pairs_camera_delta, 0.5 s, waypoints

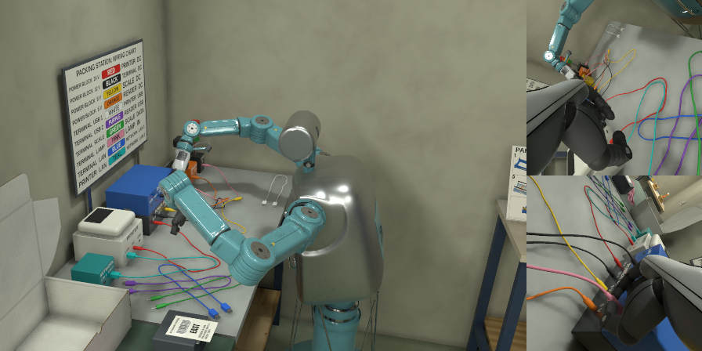R -335 39 2083, -26 87 41, -15 39 -91, 0, tips 19 36 106, 19 56 108, 6 45 63. L -251 159 1572, -30 85 43, -20 38 -90, 12, tips 18 -28 106, 18 -66 107, 7 -43 74. Base. Camera 974, 4 -92 -40

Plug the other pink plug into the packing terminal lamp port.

R: position x=-16 y=-5 z=+4 rotation rx=+0.6 ry=-3.5 rz=+2.7 thumb thumb_x=+2 thumb_y=+20 thumb_z=-12 index index_x=+5 index_y=-21 index_z=-16 middle middle_x=+0 middle_y=+1 middle_z=-1 | L: position x=+0 y=-1 z=+1 rotation rx=-0.3 ry=+0.2 rz=+0.4 grip=+1 thumb thumb_x=+0 thumb_y=-1 thumb_z=+0 index index_x=+0 index_y=-1 index_z=+0 middle middle_x=+0 middle_y=+0 middle_z=+0 | base forward=+0 left=+1 turn_left=+0.0
